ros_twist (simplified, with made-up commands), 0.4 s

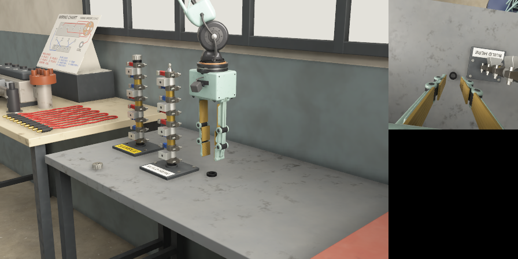R 670 -531 801, 0 0 -100, 2 100 0, 48. Camera -299 -1497 1227, 66 71 -26, 73 -68 -1

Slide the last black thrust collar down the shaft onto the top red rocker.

twist: {linear: {x: -0.003, y: -0.002, z: -0.020}, angular: {x: 0.00, y: 0.00, z: 0.00}}
gripper: {position: 0.048}
